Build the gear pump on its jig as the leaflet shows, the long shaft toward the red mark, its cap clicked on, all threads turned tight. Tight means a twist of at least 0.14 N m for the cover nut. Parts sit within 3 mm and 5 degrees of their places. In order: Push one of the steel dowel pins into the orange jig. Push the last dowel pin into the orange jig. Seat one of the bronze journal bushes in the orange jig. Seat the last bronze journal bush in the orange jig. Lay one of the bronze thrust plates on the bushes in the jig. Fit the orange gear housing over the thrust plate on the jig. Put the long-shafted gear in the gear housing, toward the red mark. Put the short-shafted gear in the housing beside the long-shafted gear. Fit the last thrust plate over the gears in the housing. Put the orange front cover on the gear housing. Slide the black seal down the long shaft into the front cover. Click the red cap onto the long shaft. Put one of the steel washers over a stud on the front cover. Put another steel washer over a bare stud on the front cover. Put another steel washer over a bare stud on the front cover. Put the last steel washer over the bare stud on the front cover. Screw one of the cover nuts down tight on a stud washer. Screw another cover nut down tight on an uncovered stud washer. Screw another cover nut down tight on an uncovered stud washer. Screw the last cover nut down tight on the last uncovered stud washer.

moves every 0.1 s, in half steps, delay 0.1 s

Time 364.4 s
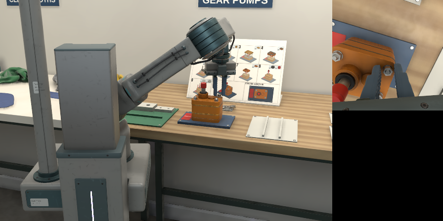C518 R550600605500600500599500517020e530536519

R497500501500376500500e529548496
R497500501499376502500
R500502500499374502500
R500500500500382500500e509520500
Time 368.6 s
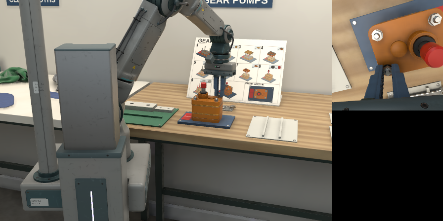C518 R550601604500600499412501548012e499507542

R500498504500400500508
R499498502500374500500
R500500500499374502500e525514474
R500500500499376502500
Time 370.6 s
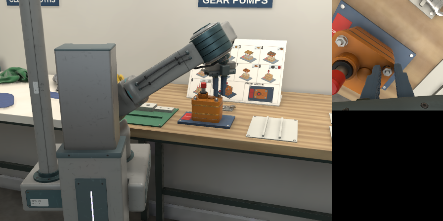C518 R550600605501600500588499548020e531538518

R500500500499374502500
R500502500500374500500
R500500500500384500500
R500500500500424500500
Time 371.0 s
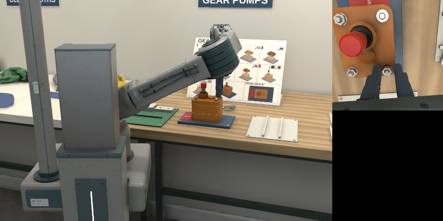C518 R550600605501600500520500598020e537548518

R500500500500468500500
hold
hold
hold
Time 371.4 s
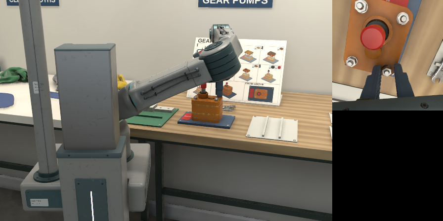C518 R550600605501600500497500600020e538550518

hold
hold
R503500499e504508502
hold
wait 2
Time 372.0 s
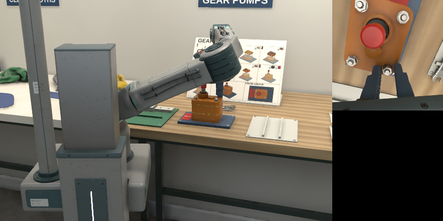C518 R550601605501600500497500600020e538551518

R497500501500548500480
R499500502500596500500
R499500502501624498500e478456501
R499500502501626498500
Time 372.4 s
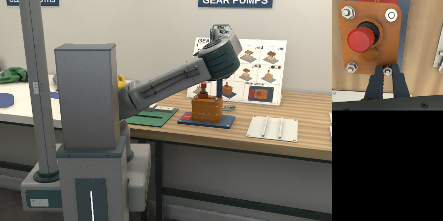C518 R550601604501600499528501596012e537548518

R501500503503626499500
R501500503503624499500
R501500503501624498500e472454509
R501498503500624500500
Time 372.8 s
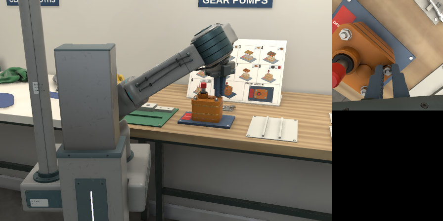C518 R550601604501600500592500540012e531538518

R501498503501626498500
R501498503501626498500
R501498503501626498500
R501498503503624499500e464456521
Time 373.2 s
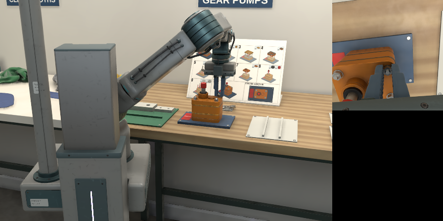C518 R550601604500600499590499456012e524528521

R501498503501624498500
R501498503501624498500
R501498503501626498500
R501498503501626498500
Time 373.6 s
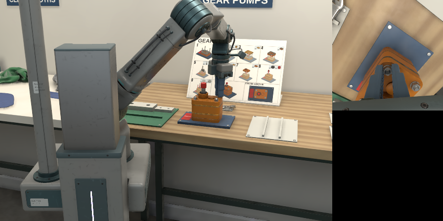C518 R550601604500600499524499403012e517520526

R501498503501624498500
R501498503501624498500
R501498503501624498500
R501498503502626496500
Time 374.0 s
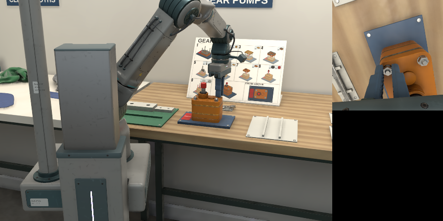C518 R550601604500600499441499419012e509513532

R501498503502626496500
R501496503501624498500
R501496503501624498500
R501496503501618498500
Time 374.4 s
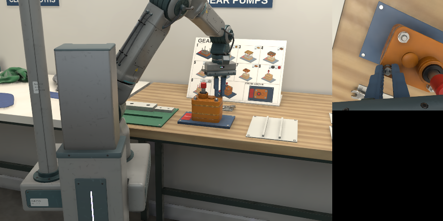C518 R550601604500600499400500493012e503509538

R501496503501578498500
hold
hold
hold
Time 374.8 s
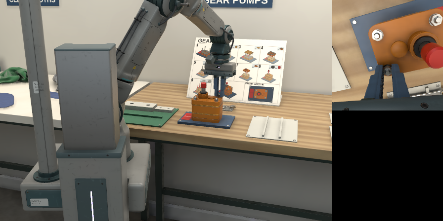C518 R550601604500600499412501548012e500507541

R500500500500500500500
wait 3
R501498503500450500510
R501498503500402500508
R501498503500376500500
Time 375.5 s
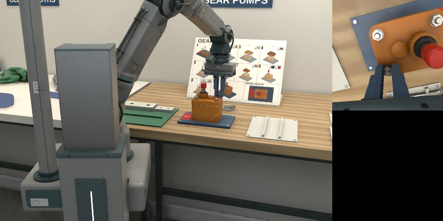C518 R550601604500600499408501539014e500508541

R500500500500374500500
R500500500499374502500e527518471
R500500500499374502500
R499500502499376502500
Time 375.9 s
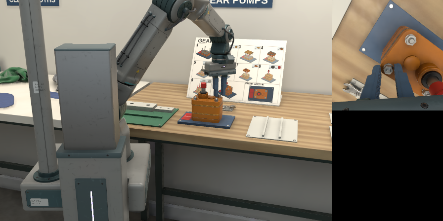C518 R550601605501600500411500454020e506511535

R498500499500376500500
R501500498500376500500
R500500500498374499500
R500500500497374501500
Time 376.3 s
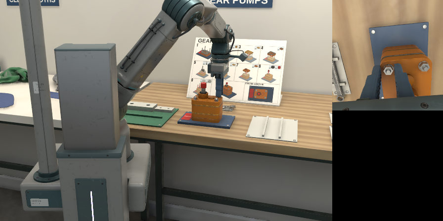C518 R550601605501600500478500403020e513516528

R500502500497374501500
R500502500499376502500
R500502500500376500500
R497500501500376500500
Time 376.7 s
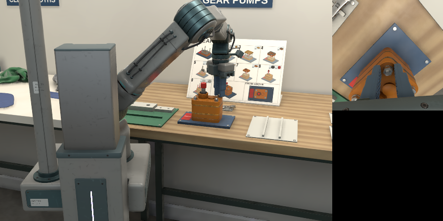C518 R550601605501600499561499420020e521525523

R498500499500376500500
R500500500497374501500e538552485
R500500500497374501500
R499500502497374501500
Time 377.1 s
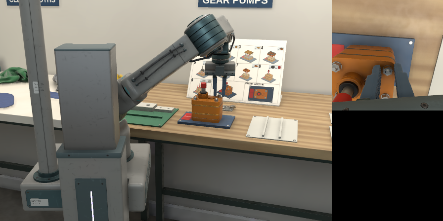C518 R550601605501600500600499495020e528534519

R499500502500376500500
R500500500500376500500e528550493
R500502500500376500500
R498502499499374502500
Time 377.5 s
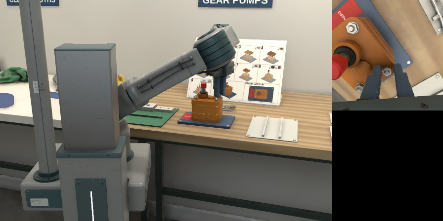C518 R550601605501600500568500573020e535544518

R498500499499382502500e510518502
R500500500500424500500
R500498500501468498500
hold
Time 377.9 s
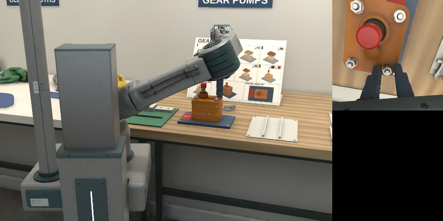C518 R550601605500600500500500600020e537549518

hold
hold
R499500502500550500480
R500500500500598500500
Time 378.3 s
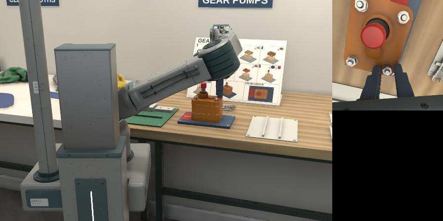C518 R550601605501600500497500600020e537549517

R500500500500624500500
R500500500500624500500
R500500500500624500500
R501498503501624498500
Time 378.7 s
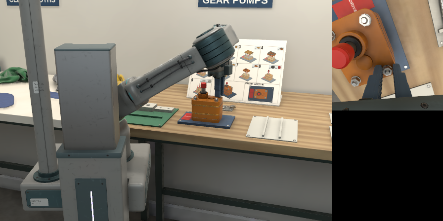C518 R550601605500600499566500575014e532540518

R501498503501626498500e468454512
R501498503501626498500
R501498503501626498500
R501498503501624498500
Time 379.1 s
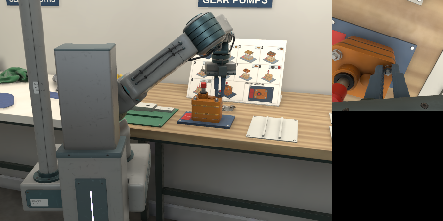C518 R550601605500600499600500498012e526530521

R502498501501624498500
R502498501501624498500
R501498503501626498500
R499498502501626498500
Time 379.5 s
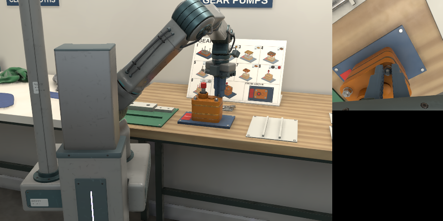C518 R550601604500600499563499422012e518521525

R501498503501624498500
R501498503501624498500
R501498503501624498500
R501498503501626498500
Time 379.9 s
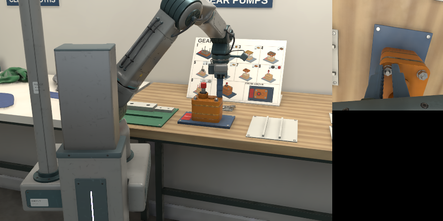C518 R550601604500600499481499402012e510514532

R501496503501626498500
R501496503501624498500e478484518
R501496503502624496500
R500496504502624496500
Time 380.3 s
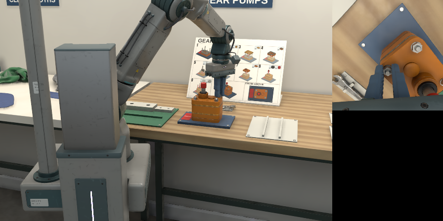C518 R550601604500600499412499452012e504510537

R500496504501626498500
R500496504503618499500
R500496504503576499500
R501496503501532498500
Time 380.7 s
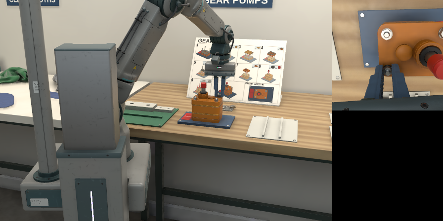C518 R550601604500600499406500535012e500507541

R500500500500478500500
hold
R500500500499484502500
hold
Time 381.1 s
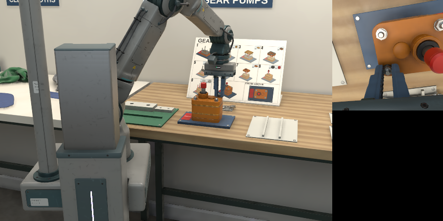C518 R550601604501600500407501537012e500507541

hold
R500498500500512500500
R500498500502524501500
R500498500502522501500
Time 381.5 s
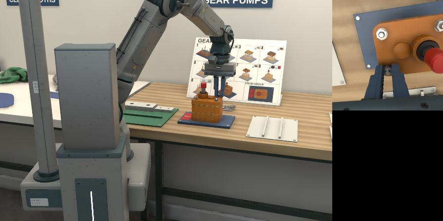C518 R550601604500600499408500539012e500507541

R498498499500512500500
hold
hold
R498498499500502500525
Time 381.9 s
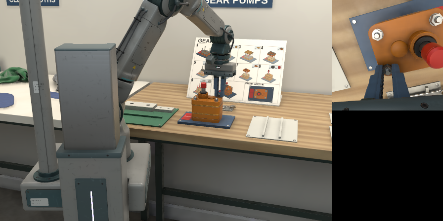C518 R550601604500600500412500547012e499507541

hold
hold
hold
R500498500
R500484500
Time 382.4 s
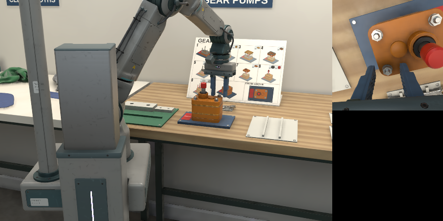C518 R550601604500600500412500548037e499507541

R499466502
R500444500
R496430498
R488418492
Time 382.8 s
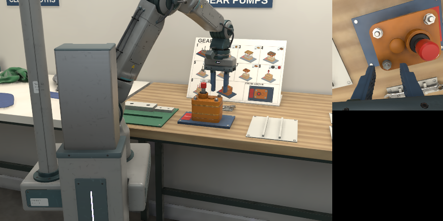C518 R550595604500600500412500548037e497506541

R476414485
R469424477
R466442478
R473462483
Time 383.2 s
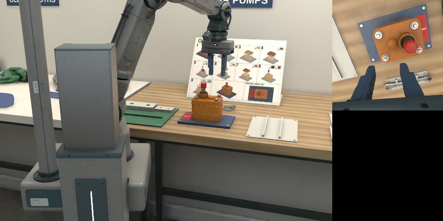C518 R546578601500600500412500548037e487501538

R481476489
R490488493
hold
hold
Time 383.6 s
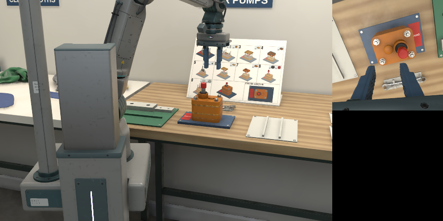C518 R542573599500600500412500548037e480498537

hold
hold
hold
hold
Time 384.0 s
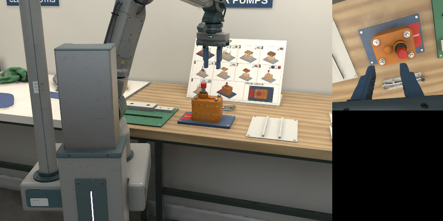C518 R542573599500600500412500548037e480498537

hold
hold
hold
hold
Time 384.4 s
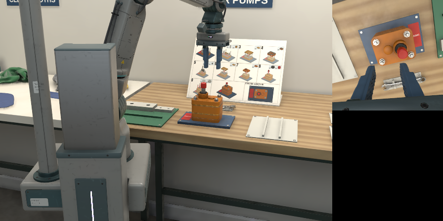C518 R542573599500600500412500548037e480498537

done
